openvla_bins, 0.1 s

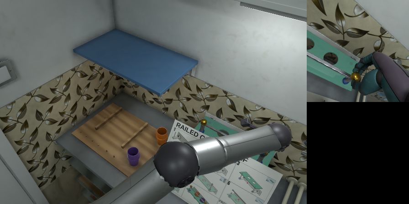R 422 187 906, -1 73 68, 67 -50 55, 18, tips 14 29 124, 24 62 126, 6 63 126, -10 43 56, -22 42 51. Base. Camera 1834, 0 -74 -68

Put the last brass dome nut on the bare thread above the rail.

128 128 128 128 139 139 8 128 128 128 128 128 128 128 128 128 128 128 128 128 128 128 128 128 128
